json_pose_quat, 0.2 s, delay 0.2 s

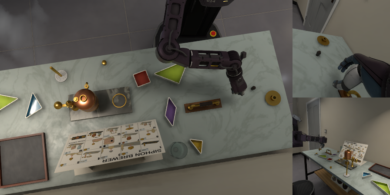R 469 105 92, -1 0 -100, 79 62 -1, 31, tips 13 18 105, 20 60 105, 5 61 105, -8 34 55, -18 33 50. Base. Camera 732 -305 1266, -18 0 -98, -1 100 0
{"arm": {"position": [0.469, 0.105, 0.092], "rotation": [0.002, -0.438, -0.899, 0.003], "gripper": 0.031, "thumb": [0.013, 0.018, 0.105], "index": [0.020, 0.060, 0.105], "middle": [0.005, 0.061, 0.105], "ring": [-0.008, 0.034, 0.055], "little": [-0.018, 0.033, 0.050]}, "base": [0.000, 0.000, 0.000]}

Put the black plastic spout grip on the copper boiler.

{"arm": {"position": [0.459, 0.195, 0.066], "rotation": [-0.003, -0.372, -0.928, -0.002], "gripper": 0.030, "thumb": [0.013, 0.018, 0.104], "index": [0.020, 0.061, 0.105]}}
